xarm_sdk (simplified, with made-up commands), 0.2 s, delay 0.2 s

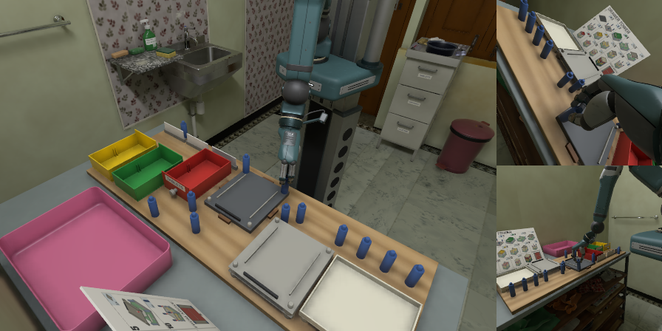R 408 304 932, 1 0 -100, 77 63 1, 12, tips 14 33 124, 24 57 124, 5 61 124. Base. Camera 878 754 1486, -46 -63 -63, -81 58 2
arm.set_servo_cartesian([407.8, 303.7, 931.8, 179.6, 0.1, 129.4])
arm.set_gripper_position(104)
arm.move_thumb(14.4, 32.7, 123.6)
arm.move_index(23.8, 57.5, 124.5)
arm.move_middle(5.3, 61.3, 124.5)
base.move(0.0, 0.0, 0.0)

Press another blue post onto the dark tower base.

arm.set_servo_cartesian([406.9, 303.0, 931.6, 180.1, 0.1, 129.4])
arm.set_gripper_position(130)
arm.move_thumb(14.4, 29.8, 123.6)
arm.move_index(23.9, 59.9, 124.8)
arm.move_middle(5.2, 63.8, 124.7)
